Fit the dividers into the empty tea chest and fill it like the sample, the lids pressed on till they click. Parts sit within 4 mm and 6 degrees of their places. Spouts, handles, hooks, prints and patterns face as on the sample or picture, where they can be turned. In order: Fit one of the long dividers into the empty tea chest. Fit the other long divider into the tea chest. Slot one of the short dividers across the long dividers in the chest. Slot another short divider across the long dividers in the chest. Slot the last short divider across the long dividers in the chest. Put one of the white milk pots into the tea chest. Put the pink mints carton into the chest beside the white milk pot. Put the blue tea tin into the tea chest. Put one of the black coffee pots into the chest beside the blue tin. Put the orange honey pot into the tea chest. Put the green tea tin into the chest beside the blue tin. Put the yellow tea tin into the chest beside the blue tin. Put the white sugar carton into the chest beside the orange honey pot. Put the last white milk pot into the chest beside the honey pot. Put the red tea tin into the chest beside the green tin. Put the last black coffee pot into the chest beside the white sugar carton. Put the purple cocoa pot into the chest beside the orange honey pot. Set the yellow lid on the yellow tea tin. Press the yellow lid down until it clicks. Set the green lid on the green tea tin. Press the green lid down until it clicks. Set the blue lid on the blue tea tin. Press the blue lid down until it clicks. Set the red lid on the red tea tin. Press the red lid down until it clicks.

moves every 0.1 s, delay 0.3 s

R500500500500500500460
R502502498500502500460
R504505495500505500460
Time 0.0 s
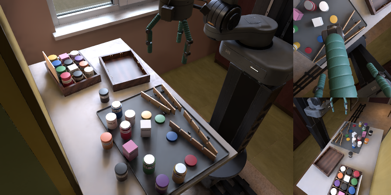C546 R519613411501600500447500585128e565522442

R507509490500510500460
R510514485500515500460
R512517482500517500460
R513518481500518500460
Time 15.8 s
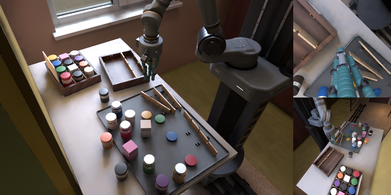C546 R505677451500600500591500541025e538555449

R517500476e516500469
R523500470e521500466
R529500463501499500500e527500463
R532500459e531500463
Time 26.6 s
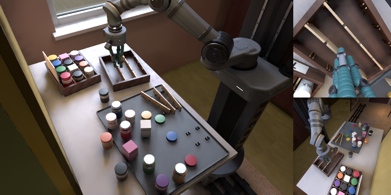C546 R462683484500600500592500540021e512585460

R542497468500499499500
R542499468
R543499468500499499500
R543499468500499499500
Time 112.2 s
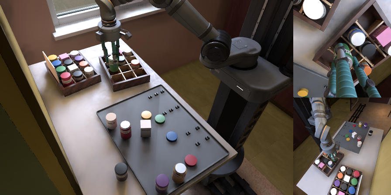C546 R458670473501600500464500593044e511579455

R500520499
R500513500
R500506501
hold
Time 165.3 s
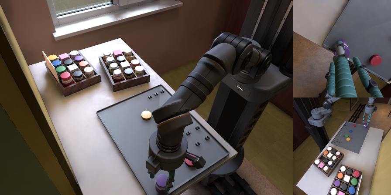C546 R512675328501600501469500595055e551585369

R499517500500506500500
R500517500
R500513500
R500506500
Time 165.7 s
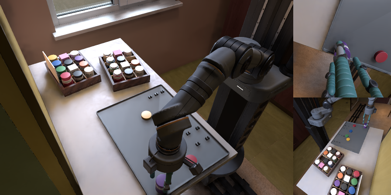C546 R512679328501600501485500599055e551588368

hold
R500500500
R500500500500500501484
hold
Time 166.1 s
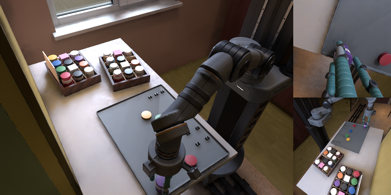C546 R512684328501600501486500599055e550590367

R500500500500500500500
hold
hold
hold
hold
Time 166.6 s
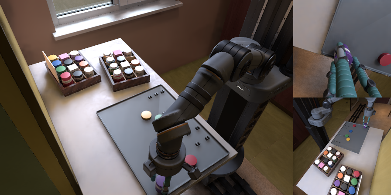C546 R512684328500600500486500599044e551590367

hold
R500491500
R500480502
R498469512
R496463525500501500500
R492466538500502500500
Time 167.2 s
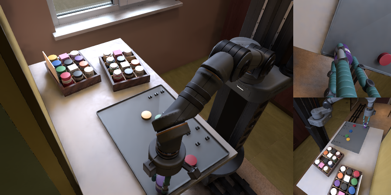C546 R512683328501600501486500599043e551589367

R491475547500503499500
R490483552
R490487554501502499500
R489490555501503500500
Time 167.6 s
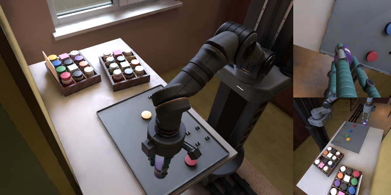C546 R510669337500600500487500599043e553579375

R489492555501503500500e501488527
R489494555501502500500
R489496554501502500500
R489497555501503500500
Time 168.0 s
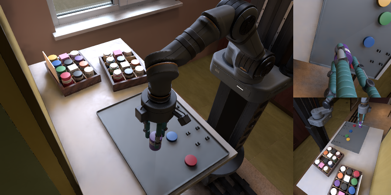C546 R506663359500600499491501600043e554569389

R489497556501503499500
R489497555501502499500
R489498555501502500500
R490499554501502500500
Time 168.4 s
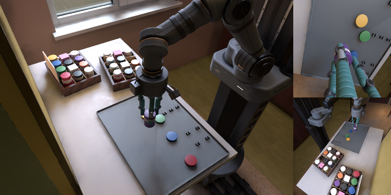C546 R501661383500600499494501600043e554565400

R490499554501503500500
R489500554500503500500
R489501555500502500500
R490500554500502500500
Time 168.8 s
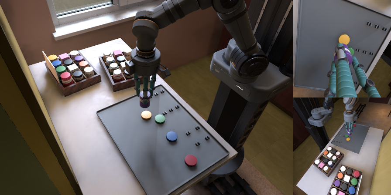C546 R497660403501600499497501600043e551562411

R490500554501503500500e486505525
R489500554501503500500e485506526
R489500555501502500500e485508527
R489500555501502500500e485507528
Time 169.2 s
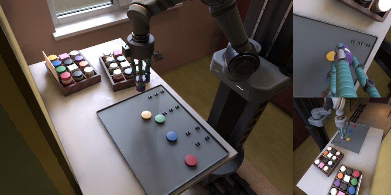C546 R492660430501600499501501600043e545562422

R490500555500503500500
R490501554500503500500
R489501554
R489501554501502501500
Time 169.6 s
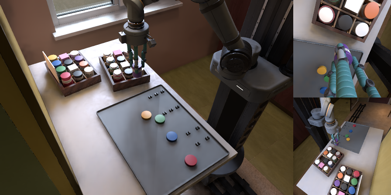C546 R487660453501600499505501600043e539565434

R489502554501503501500
R490503553
R491505548500502500500
R493509534
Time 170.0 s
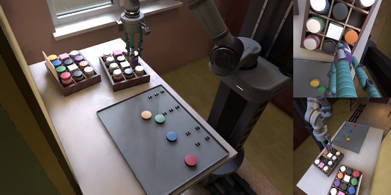C546 R483661476501600499508501600043e531569449

R496514519500501501500
R498517507
R500517502
R500511499
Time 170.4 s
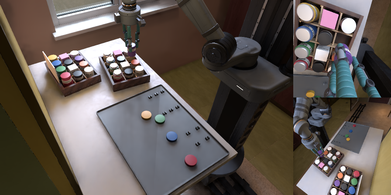C546 R479663495502600499511501599043e524574463

hold
hold
hold
R500507501
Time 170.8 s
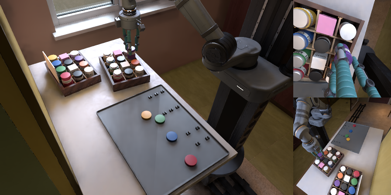C546 R479670498501600499512501599043e523577465

R500515501499500500500
R500522500
R500523500
R500520499
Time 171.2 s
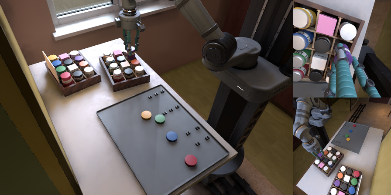C546 R479670498501600499512501599043e523577465

R500513500
R500506500
hold
hold
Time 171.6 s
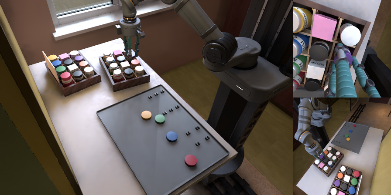C546 R479679498501600498512502599043e521582467

R500500500
hold
hold
hold
R500500500500500500510
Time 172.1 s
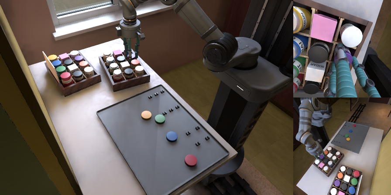C546 R479682498501600498512502599043e521582467

R500500500500500500506
hold
hold
R500497500
R500489500
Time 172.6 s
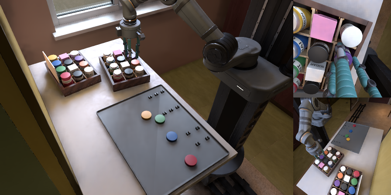C546 R479682498501600498512502599049e521582467

R500482499500500500507
R501478494
R504480485
R507486468
